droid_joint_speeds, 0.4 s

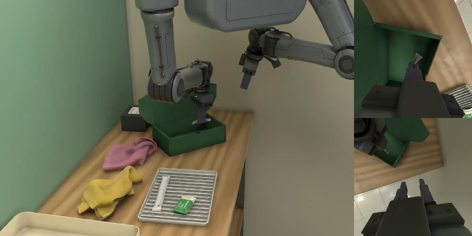R joints -38 13 -12 138 18 -76 -46, 287 -227 242, 38 1 -93, 66 -70 26, 34. L joints 6 -3 -49 80 3 -84 -44, 350 -61 100, 6 0 -100, -100 -1 -6, 2. Torso joints 713. Base. Camera -1026 727 778, 83 -41 -39, -46 -89 -3

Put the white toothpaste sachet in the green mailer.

[0.00, 0.00, 0.00, 0.00, 0.00, 0.00, 0.00, 0.63, 0.01, -0.02, 0.00, -0.11, -0.01, 0.09, 0.00, 1.00, 0.000, 0.000, 0.000, 0.000]
